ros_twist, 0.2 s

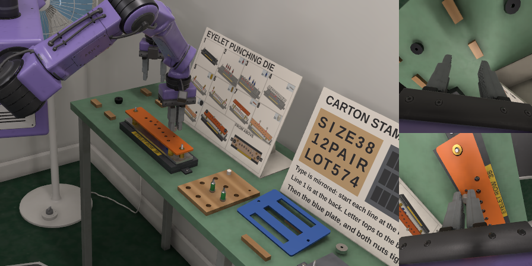R 479 -12 96, 0 0 -100, -100 -7 0, 11. L 489 311 100, 0 -1 -100, 92 -38 0, 46. Base. Camera 80 -1436 902, 28 83 -49, 96 -27 8

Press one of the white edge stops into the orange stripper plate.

right_twist: {linear: {x: 0.000, y: 0.000, z: 0.000}, angular: {x: 0.00, y: 0.00, z: 0.00}}
right_gripper: {position: 0.007}
left_twist: {linear: {x: 0.044, y: 0.062, z: 0.003}, angular: {x: 0.00, y: 0.01, z: 0.58}}
left_gripper: {position: 0.046}
cmd_vel: {linear: {x: 0.000, y: 0.000}, angular: {z: 0.00}}
